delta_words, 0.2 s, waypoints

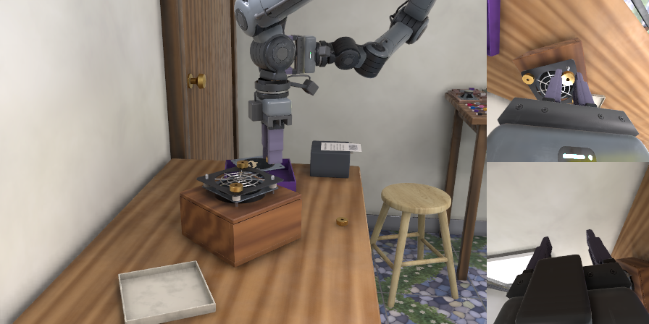R 65 163 1340, -100 0 -7, 0 100 0, 70. L 54 318 958, 0 100 0, 26 0 -97, 25. Base. Camera 508, -1 33 94, 100 2 0

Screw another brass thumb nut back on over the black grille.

R right 0 L down 5 tipaway 0 close 25
